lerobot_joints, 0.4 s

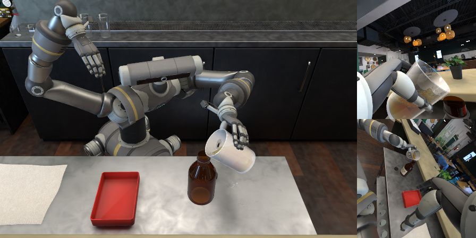R joints 91 129 34 101 -38 115 -147, 311 -301 380, 0 0 -100, 100 0 0, 81, tips 13 -10 103, 18 89 104, 3 90 105, -11 90 102, -24 88 86. L joints 149 18 -81 92 -146 39 -81, 801 -165 248, 37 -75 -54, -76 9 -65, 81, tips 12 11 103, 17 -90 104, 3 -84 106, -11 -83 104, -23 -88 85. Torso joints 55. Camera 1132 -704 838, -56 55 -62, 71 71 0
{"right_j1.pos": 91.0, "right_j2.pos": 129.1, "right_j3.pos": 34.0, "right_j4.pos": 100.7, "right_j5.pos": -37.8, "right_j6.pos": 115.3, "right_j7.pos": -147.0, "right_grip.pos": 100, "right_thumb_x.pos": 12.5, "right_thumb_y.pos": -10.4, "right_thumb_z.pos": 103.3, "right_index_x.pos": 17.8, "right_index_y.pos": 89.0, "right_index_z.pos": 104.3, "right_middle_x.pos": 3.3, "right_middle_y.pos": 89.6, "right_middle_z.pos": 105.3, "right_ring_x.pos": -10.6, "right_ring_y.pos": 89.9, "right_ring_z.pos": 102.2, "right_little_x.pos": -23.7, "right_little_y.pos": 87.8, "right_little_z.pos": 85.8, "left_j1.pos": 149.2, "left_j2.pos": 18.0, "left_j3.pos": -80.8, "left_j4.pos": 92.4, "left_j5.pos": -145.9, "left_j6.pos": 38.6, "left_j7.pos": -81.3, "left_grip.pos": 100, "left_thumb_x.pos": 12.4, "left_thumb_y.pos": 11.4, "left_thumb_z.pos": 102.9, "left_index_x.pos": 16.6, "left_index_y.pos": -89.8, "left_index_z.pos": 103.8, "left_middle_x.pos": 3.0, "left_middle_y.pos": -84.1, "left_middle_z.pos": 106.0, "left_ring_x.pos": -11.1, "left_ring_y.pos": -83.0, "left_ring_z.pos": 103.9, "left_little_x.pos": -23.4, "left_little_y.pos": -88.1, "left_little_z.pos": 85.4, "t1.pos": 55.1}

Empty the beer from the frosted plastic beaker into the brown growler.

{"right_j1.pos": 91.0, "right_j2.pos": 129.1, "right_j3.pos": 34.0, "right_j4.pos": 100.7, "right_j5.pos": -37.7, "right_j6.pos": 115.3, "right_j7.pos": -147.0, "right_grip.pos": 100, "right_thumb_x.pos": 12.5, "right_thumb_y.pos": -10.3, "right_thumb_z.pos": 103.3, "right_index_x.pos": 17.8, "right_index_y.pos": 89.0, "right_index_z.pos": 104.3, "right_middle_x.pos": 3.3, "right_middle_y.pos": 89.6, "right_middle_z.pos": 105.3, "right_ring_x.pos": -10.6, "right_ring_y.pos": 89.9, "right_ring_z.pos": 102.2, "right_little_x.pos": -23.7, "right_little_y.pos": 87.8, "right_little_z.pos": 85.8, "left_j1.pos": 149.2, "left_j2.pos": 18.0, "left_j3.pos": -80.8, "left_j4.pos": 92.5, "left_j5.pos": -145.9, "left_j6.pos": 38.6, "left_j7.pos": -81.4, "left_grip.pos": 88, "left_thumb_x.pos": 12.6, "left_thumb_y.pos": -32.7, "left_thumb_z.pos": 103.9, "left_index_x.pos": 17.5, "left_index_y.pos": -72.8, "left_index_z.pos": 107.8, "left_middle_x.pos": 3.9, "left_middle_y.pos": -68.1, "left_middle_z.pos": 104.6, "left_ring_x.pos": -10.1, "left_ring_y.pos": -81.0, "left_ring_z.pos": 104.0, "left_little_x.pos": -23.4, "left_little_y.pos": -87.2, "left_little_z.pos": 85.6, "t1.pos": 55.3}
